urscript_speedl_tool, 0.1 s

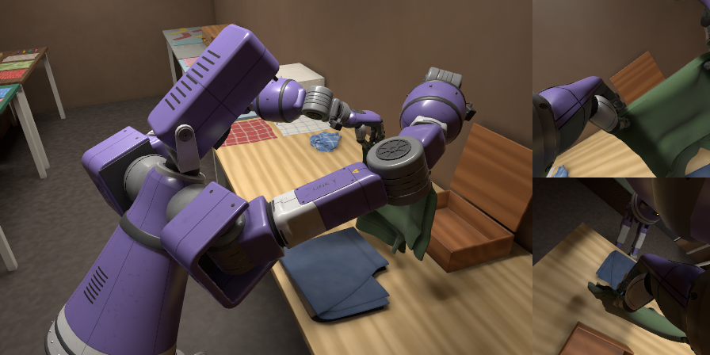R 330 503 845, 33 94 10, -90 34 -28, 2, tips 14 32 125, 21 49 125, 3 49 126, -12 48 122. L 271 502 1037, 33 94 10, -90 34 -28, 3, tips 17 -35 124, 24 -54 126, 5 -52 127, -12 -48 122. Base. Camera 820, -3 49 87, 100 5 0

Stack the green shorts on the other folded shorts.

speedl(in_tool([0.000, 0.000, 0.000, 0.00, 0.00, 0.00]), a=5) # right
rq_move(255) # right
set_thumb([0.000, 0.000, 0.000]) # right
set_index([0.000, 0.000, 0.000]) # right
set_middle([0.000, 0.000, 0.000]) # right
set_ring([0.000, 0.000, 0.000]) # right
speedl(in_tool([0.000, 0.000, 0.000, 0.00, 0.00, 0.00]), a=5) # left
rq_move(254) # left
set_thumb([0.000, 0.000, 0.000]) # left
set_index([0.000, 0.000, 0.000]) # left
set_middle([0.000, 0.000, 0.000]) # left
set_ring([0.000, 0.000, 0.000]) # left
set_base([-0.034, -0.103, 0.08])
